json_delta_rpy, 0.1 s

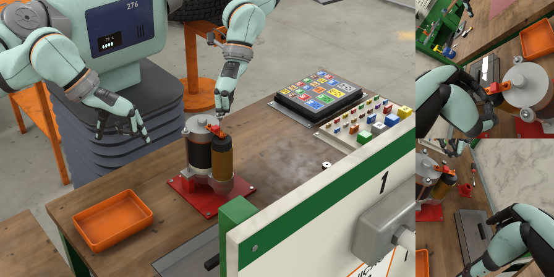R 454 -213 260, 0 0 -100, 76 65 0, 60, tips 13 -11 103, 13 88 104, 5 37 63. L 459 34 212, 1 0 -100, -53 85 0, 1, tips 15 -28 90, 15 -47 92, 6 -37 56. Base. Camera 1133 -520 795, -64 48 -60, 62 79 -3

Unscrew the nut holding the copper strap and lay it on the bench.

{"right": {"grip": 0.74}, "left": {"position": {"x": -14.6, "y": 17.1, "z": -2.5}, "rotation": {"roll": 0.1, "pitch": 0.1, "yaw": -1.5}, "grip": 0.00}}
